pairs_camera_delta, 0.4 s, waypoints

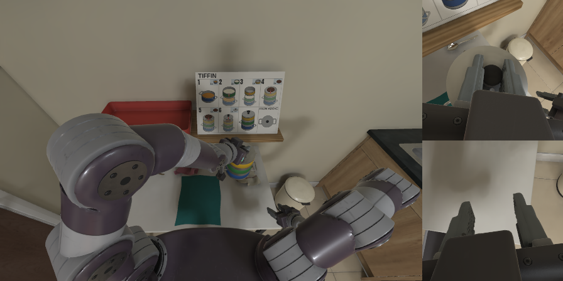R 317 341 782, -20 5 98, 95 -22 21, 51. L 126 27 614, 56 -9 82, 74 50 -45, 24. Base. Head 0 48. Camera 947, 0 -67 -74

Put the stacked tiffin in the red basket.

R: position x=+0 y=+0 z=+0 | L: position x=-24 y=-91 z=-79 rotation rx=+0.2 ry=-2.5 rz=-3.2 grip=-24 | base forward=+0 left=+0 turn_left=+0.0
